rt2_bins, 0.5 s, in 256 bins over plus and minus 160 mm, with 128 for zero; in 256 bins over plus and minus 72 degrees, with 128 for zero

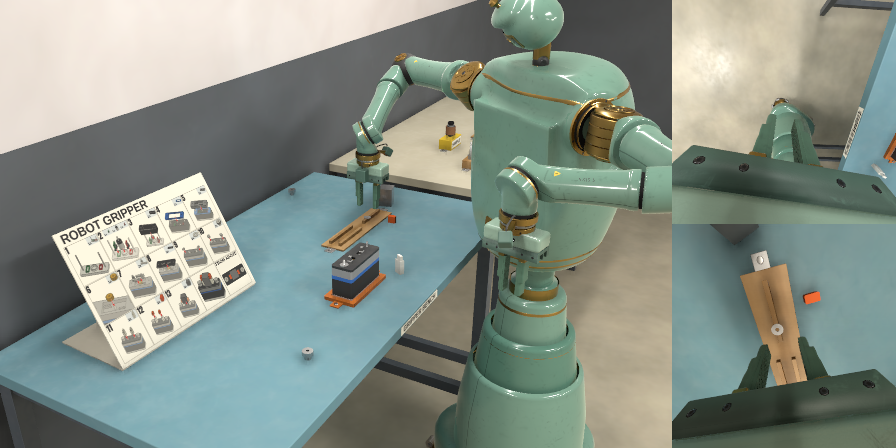R 284 -398 70, 0 -1 -100, -57 82 0, 39. L 364 340 187, 1 0 -100, 41 -91 0, 23. Base. Camera 1147 1260 845, -38 -83 -41, -91 42 -2

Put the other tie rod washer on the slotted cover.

0 123 121 122 128 128 128 163 128 128 128 128 128 128 202 128 128 128
